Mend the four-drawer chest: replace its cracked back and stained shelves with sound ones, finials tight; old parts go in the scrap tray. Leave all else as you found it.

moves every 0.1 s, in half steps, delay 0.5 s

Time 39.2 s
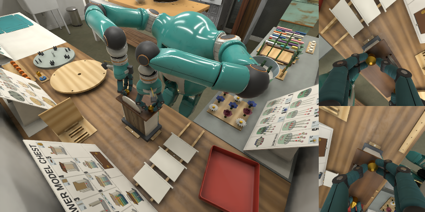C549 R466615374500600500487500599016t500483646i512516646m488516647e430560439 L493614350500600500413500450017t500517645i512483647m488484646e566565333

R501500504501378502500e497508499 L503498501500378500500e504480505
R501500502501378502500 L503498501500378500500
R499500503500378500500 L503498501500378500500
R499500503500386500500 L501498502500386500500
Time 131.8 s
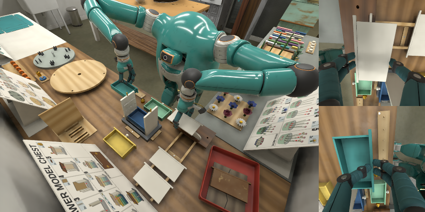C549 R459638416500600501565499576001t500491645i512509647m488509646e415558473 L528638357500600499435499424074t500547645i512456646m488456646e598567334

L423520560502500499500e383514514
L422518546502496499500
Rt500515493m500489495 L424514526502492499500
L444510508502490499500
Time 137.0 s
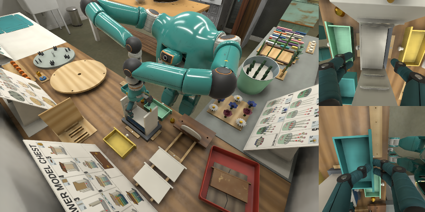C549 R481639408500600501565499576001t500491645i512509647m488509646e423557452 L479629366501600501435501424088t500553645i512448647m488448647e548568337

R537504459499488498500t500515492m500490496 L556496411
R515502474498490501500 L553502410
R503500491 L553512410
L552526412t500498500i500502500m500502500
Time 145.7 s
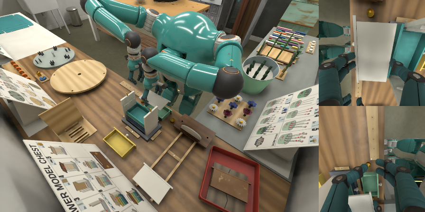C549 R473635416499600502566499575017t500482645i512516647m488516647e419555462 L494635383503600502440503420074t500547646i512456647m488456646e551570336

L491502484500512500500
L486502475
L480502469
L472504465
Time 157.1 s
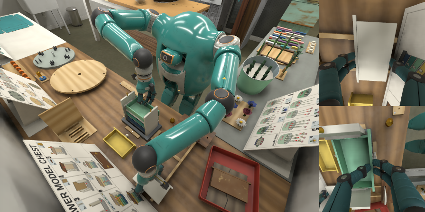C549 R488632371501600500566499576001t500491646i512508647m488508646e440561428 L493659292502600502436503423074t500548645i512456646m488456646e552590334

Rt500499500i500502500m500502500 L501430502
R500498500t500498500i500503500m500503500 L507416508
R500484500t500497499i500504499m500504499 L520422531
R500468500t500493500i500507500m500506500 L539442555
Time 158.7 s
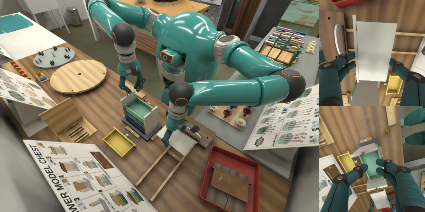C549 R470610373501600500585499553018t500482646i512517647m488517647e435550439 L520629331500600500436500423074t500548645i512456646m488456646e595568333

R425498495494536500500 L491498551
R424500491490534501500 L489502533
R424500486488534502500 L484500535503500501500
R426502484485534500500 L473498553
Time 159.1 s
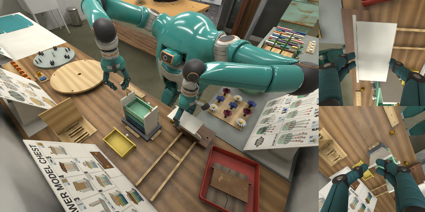C549 R455608374500600499596500528018t500482646i512517647m488517647e430549446 L529626351500600499435499424074t500548645i512456646m488456646e603564336

R425506482484532501500 L452498568502500499500
R423506483484532501500 L434498576
R423506483484532501500 L421498576502500499500e375494498
R425504482484532501500 L418498570504500499500
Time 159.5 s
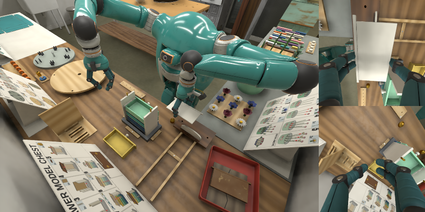C549 R438608372499600493600502502018t500482646i512517647m488517647e426551451 L527625360500600500435500424074t500548645i512456646m488456646e597563334

R427506481484532501500 L416500558504496499500
R425506482484534501500 L415502542502494499500
R425506482484534501500 L430502518500492500500
R427506481484532503500 L455502498500490500500
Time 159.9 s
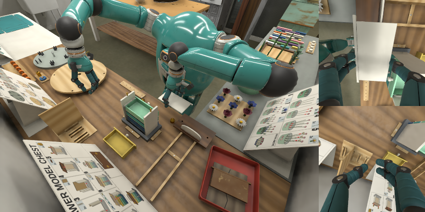C549 R422609368495598482597501477018t500482646i512517647m488517647e423553454 L514625376501600500435501424074t500548645i512456646m488456646e575563332

R431514480486530502500 L476502491
R438524478488526502500 L492500494501498502500
R456534480492516501500
R474532485
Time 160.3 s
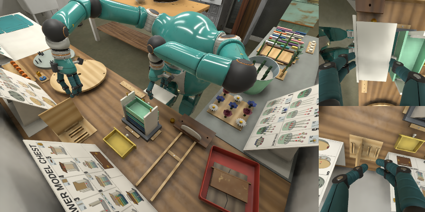C549 R405610364489595472589497454018t500482646i512517647m488517647e421556455 L498625385502600502438503422074t500548645i512456646m488456646e554564336

R489520493498502501500
R499506496
hold
hold
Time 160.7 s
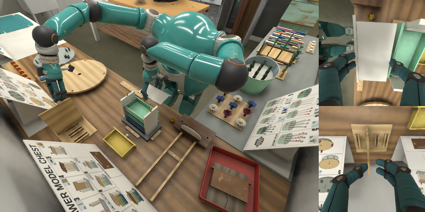C549 R392615360483593467579493439018t500482646i512517647m488517647e421561452 L494625384502600502441503420074t500548645i512456646m488456646e552564337

R499510503 L493502492
R497520503 L486502483
R494526500 L483502480
R494524496 L484500482
R496522493 L486500488
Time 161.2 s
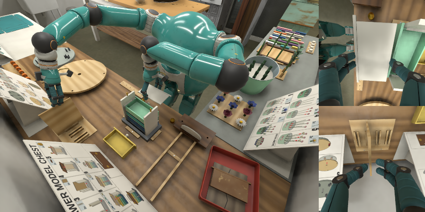C549 R391618359482592466579493439018t500482646i512517647m488517647e421563451 L495625384502600502440502420074t500548645i512456646m488456646e553564336

R496520495 L487502494500504500500
R497512497 L489502491500508500500
L491502484500510500500
L486500475500508500500
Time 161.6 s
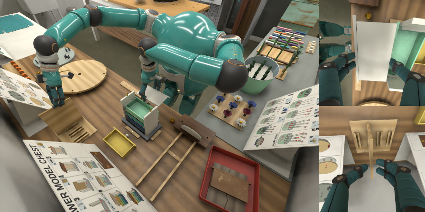C549 R390623359482592466579493439018t500482646i512517647m488517647e421565451 L491626380502600502440503420074t500548645i512456646m488456646e552565336

L480502469
L473504462
L468508460
L472510465
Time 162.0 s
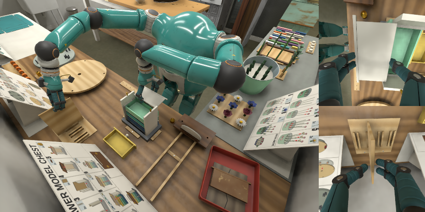C549 R389625358482592466579493439018t500482646i512517647m488517647e421567450 L489626379502600502437503422074t500548645i512456646m488456646e551566337

L479514473
L486516483498500501500
L491514492
L497508497
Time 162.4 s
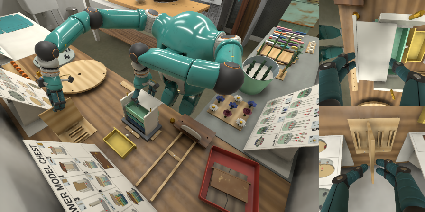C549 R389625358482592466579493439018t500482646i512517647m488517647e421567450 L484627371502600502435503424074t500548645i512456646m488456646e550568337

L499502498
hold
hold
Rt500506500i500494500m500495500 Lt500494500i500505500m500505500
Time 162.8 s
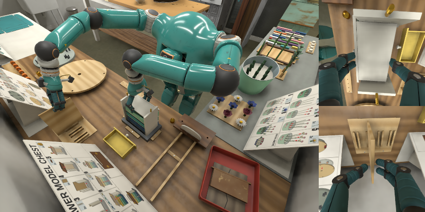C549 R389625358482592466579493439018t500482646i512517647m488517647e421567450 L480630366502600502435503424074t500548645i512456646m488456646e548570337

Lt500499500i500500501m500500501
Rt500506500i500494500m500495500 Lt500501500i500498500m500498500
Rt500506500i500494500m500495500 Lt500503500i500497500m500497500
Rt500506500i500494500m500495500 Lt500504500i500497500m500497500
Rt500504500i500498500m500495500 Lt500506500i500494500m500494500
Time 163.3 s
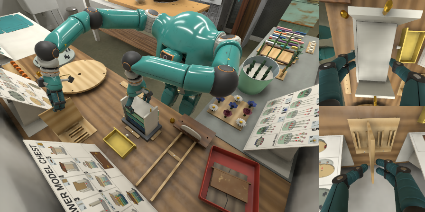C549 R389625358482592466579493439016t500483646i512516647m488516647e421567450 L480630366502600502435502424074t500548645i512456646m488456646e548570337

Rt500504498i500496498m500498499 Lt500503500
Rt500510495i500491496m500493497 Lt500501500
Rt500515492i500487494m500489495
Rt500517491i500486493m500488494
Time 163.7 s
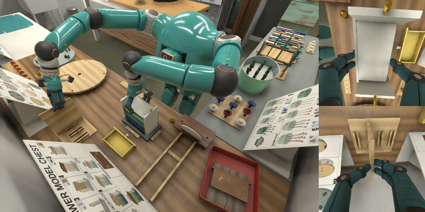C549 R389625358482592466579493439003t500490646i512510648m488511647e421567450 L480630366502600502435502424080t500551645i512453647m488453647e548570337

Ri500485493m500487494
Ri500486494
L500492500
L500478500
L500460500
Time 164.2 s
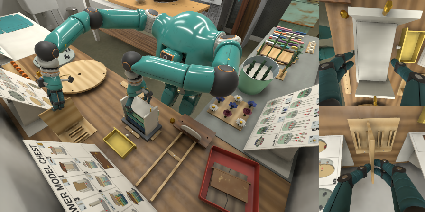C549 R389625358482592466579493439001t500492646i512509647m488509647e421567450 L480630366502600502435502424088t500553645i512449647m488449647e548570337

L500444500
L515438493499500503500t500507500i500492500m500492500
L541444483497500503500t500513501i500484500m500484500
R502492499 L567460474t500513501i500486500m500486500
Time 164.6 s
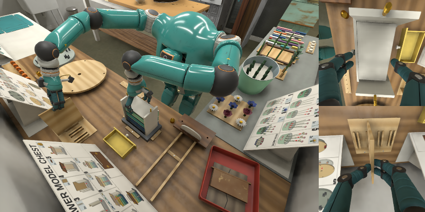C549 R389625358482592466579493439000t500492645i512509647m488509646e421567450 L479627366502600501435502424088t500553645i512449647m488449647e548569337

R502478499 L586480468t500509500e590486480
R500466500 L596498465e601492482
R500458500 L598502466
R509452501500496500500 L598504471500500500500
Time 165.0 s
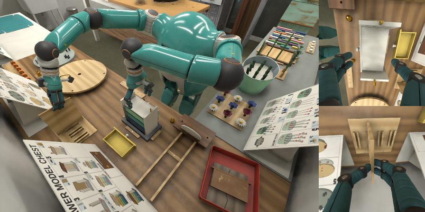C549 R389625358482592466579493439000t500492645i512509647m488509646e421567450 L485615364500600500436500424108t500563646i512438647m488438647e553563337

R521448506501488502500 L599512475
R537460509501480502500 L599518481
R550478511500470500500 L599526487
R559496513501464497500 L598530492t500499500
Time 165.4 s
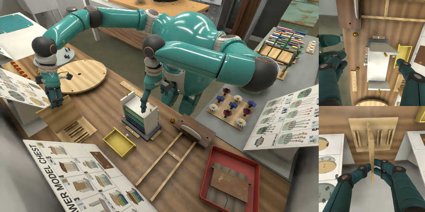C549 R389619358482592466579493439000t500492645i512509647m488509646e422564449 L503614357500600500436500424118t500568646i512433647m488433647e574561333

R561502514502462499500e490490528 L597534494
R563502513500462500500 L593542495
R562498512500464500500 L585552496
R561498508500464500500 L564564496
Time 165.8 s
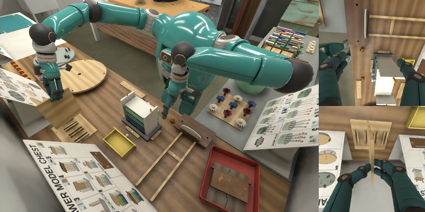C549 R397611359486592464587493451000t500492645i512509647m488509646e421559454 L524617353499600500436499424119t500569646i512433647m488433647e597562335

R562502503500462500500 L537576499
R560502498501462497500 L516574499
R558502492501462497500 L504554499
R561502487500462500500 L500530500
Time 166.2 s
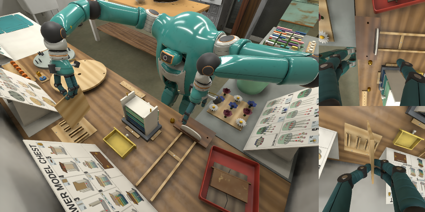C549 R410611362497592462597494476000t500492645i512509647m488509646e419558459 L544627351499600500436500424118t500568646i512433647m488433647e619562343

R563502482500464500500
R565500479500464500500 L500502500
R562502478500462500500
R562502478500462500500
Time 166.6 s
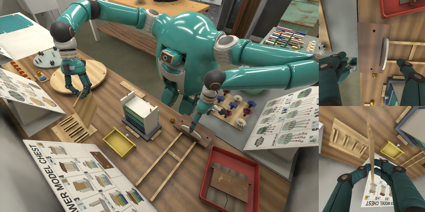C549 R424611362508592463600493504000t500492645i512509647m488509646e419559459 L549641351500600500435500424118t500568646i512433647m488433647e622565344

R562502478500464500500
R564500475500464500500
R562502478500464500500
R562504478500464500500
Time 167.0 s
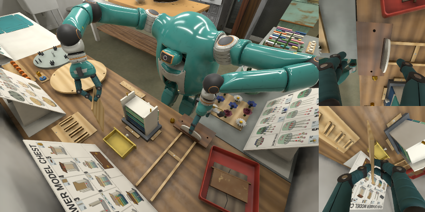C549 R439611357519592467593493535000t500492645i512509647m488509646e421561452 L549642351500600500436500424118t500568646i512433647m488433647e622566344

R565506479500464500500
R565514481500468500500
R561524489500478500500
R551530494500488500500
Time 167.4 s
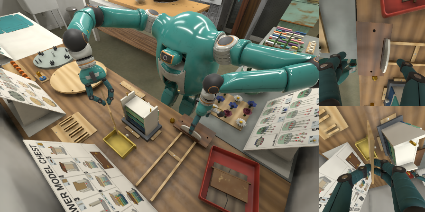C549 R452612353526593473582493556000t500492645i512509647m488509646e426563443 L549642351500600500436500424118t500568646i512433647m488433647e622566344

R537528499500494500500
R523520501
R511508501
hold
